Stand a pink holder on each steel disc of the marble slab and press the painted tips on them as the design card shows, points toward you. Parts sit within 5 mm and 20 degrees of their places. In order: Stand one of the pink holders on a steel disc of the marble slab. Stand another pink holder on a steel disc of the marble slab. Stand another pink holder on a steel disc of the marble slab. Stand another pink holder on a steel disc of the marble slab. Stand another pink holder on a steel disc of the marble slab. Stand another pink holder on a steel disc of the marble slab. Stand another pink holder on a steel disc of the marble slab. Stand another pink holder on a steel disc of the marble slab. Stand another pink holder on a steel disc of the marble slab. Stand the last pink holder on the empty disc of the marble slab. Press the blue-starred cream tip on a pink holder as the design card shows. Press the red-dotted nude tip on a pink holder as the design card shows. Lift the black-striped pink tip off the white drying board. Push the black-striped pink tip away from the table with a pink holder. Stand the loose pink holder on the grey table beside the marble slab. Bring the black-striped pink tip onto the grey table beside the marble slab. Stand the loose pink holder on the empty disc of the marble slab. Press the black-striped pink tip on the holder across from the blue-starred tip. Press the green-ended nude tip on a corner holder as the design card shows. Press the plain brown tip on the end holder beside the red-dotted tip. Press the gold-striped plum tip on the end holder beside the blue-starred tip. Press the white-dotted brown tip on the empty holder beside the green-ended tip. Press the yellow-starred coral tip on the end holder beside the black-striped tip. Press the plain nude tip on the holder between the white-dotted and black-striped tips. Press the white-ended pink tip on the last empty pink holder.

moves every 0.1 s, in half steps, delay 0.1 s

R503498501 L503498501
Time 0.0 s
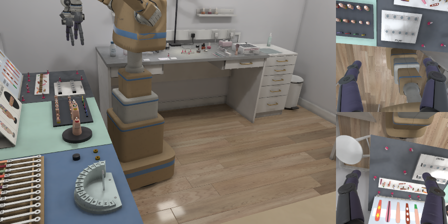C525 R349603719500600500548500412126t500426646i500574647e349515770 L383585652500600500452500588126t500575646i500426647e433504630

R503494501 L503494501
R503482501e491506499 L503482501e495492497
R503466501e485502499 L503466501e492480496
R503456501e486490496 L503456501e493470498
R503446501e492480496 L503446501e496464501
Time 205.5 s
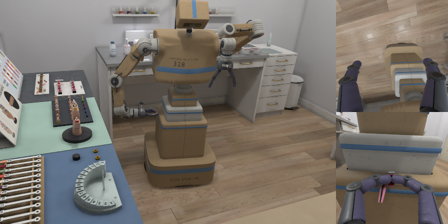C525 R492725727597505522522500403000t500491630i500506631e423662712 L584638649500600500402500483126t500575646i500426647e626564681

R505498503
R506498504
R506498506
R506498504
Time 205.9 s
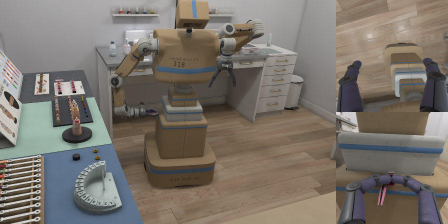C525 R493725727597505522522500403000t500491630i500506631e423662713 L584639648500600500402500483126t500575646i500426647e626564681

R504498505
R502498506
hold
R499498503
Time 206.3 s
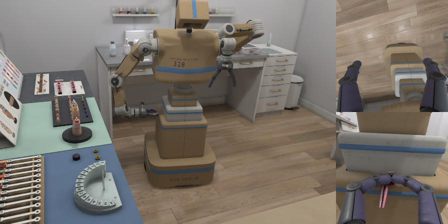C525 R494725728597505522522500403000t500491630i500506631e423662713 L584639648500600500402500483126t500575646i500426647e626564681

hold
R497498503
hold
R498496501
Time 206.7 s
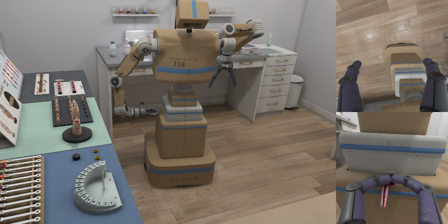C525 R493725728597505522522500402000t500491630i500506631e423662713 L584639648500600500402500483126t500575646i500426647e626564681

hold
R501498502
hold
hold
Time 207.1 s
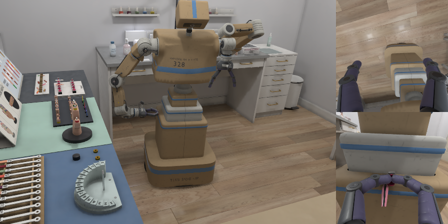C525 R493725728597505522522500403000t500491630i500506631e423662713 L584639648500600500402500483126t500575646i500426647e626564681

hold
hold
hold
R503498503
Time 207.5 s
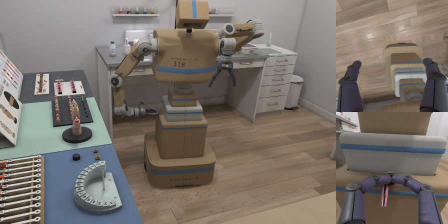C525 R493725728597505522522500403000t500491630i500506631e423662713 L584639648500600500402500483126t500575646i500426647e626564681

R504498505501502502500
R504498505
R501498504498502501500
R500498506
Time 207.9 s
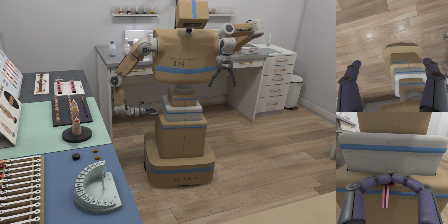C525 R494725729598505521521500402000t500491630i500506631e423662715 L584638649500600500402500483126t500575646i500426647e626564681

hold
R499498503
R498498501
hold
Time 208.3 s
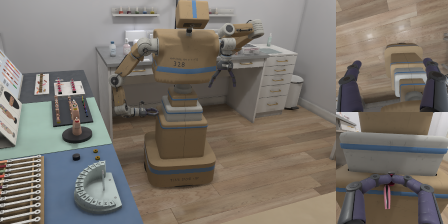C525 R493725729598505521521500402000t500491630i500506631e423662715 L584639648500600500402500483126t500575646i500426647e626564681

R500496500
hold
hold
R502494499
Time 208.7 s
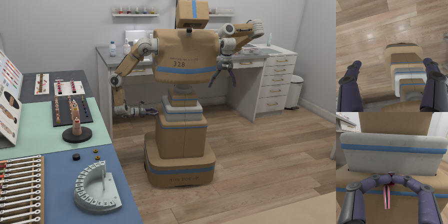C525 R493725729598505521521500402000t500491630i500506631e422662715 L584639648500600500402500483126t500575646i500426647e626564681

R502490499
R501488502
R499482503500504500500
R497478503
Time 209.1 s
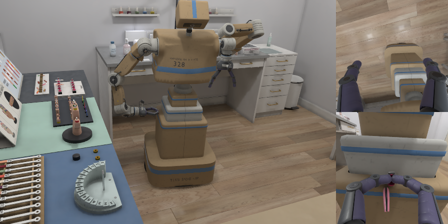C525 R493723729598505521521500402000t500491630i500506631e421661716 L584639648500600500402500483126t500575646i500426647e626564681

R499484503
hold
hold
hold
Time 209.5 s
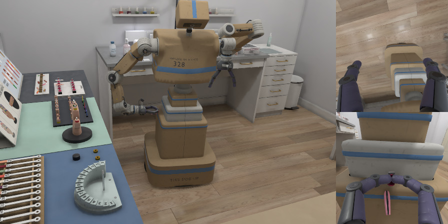C525 R493721729598505519519500402000t500491630i500506631e419658719 L585639648500600500402500483126t500575646i500426647e626564681

R494484500
R485470499
R472468497
R461474496
